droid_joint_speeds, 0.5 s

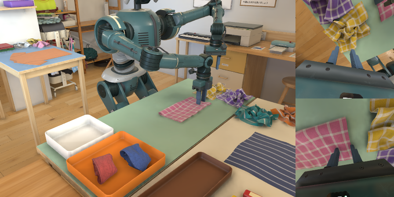R joints 80 8 -98 84 -98 80 -102, 437 34 14, -1 0 -100, 1 100 0, 35. L joints 120 56 -125 123 100 -74 14, 376 236 130, -1 -1 -100, -71 -70 1, 35. Torso joints 297. Base. Camera 1028 -982 565, -62 66 -42, 73 69 -1

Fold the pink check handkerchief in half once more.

[0.00, 0.02, 0.00, 0.02, -0.01, -0.01, 0.00, 0.68, 0.00, 0.00, 0.00, 0.00, 0.00, 0.00, 0.00, 0.68, 0.000, 0.000, 0.000, 0.000]
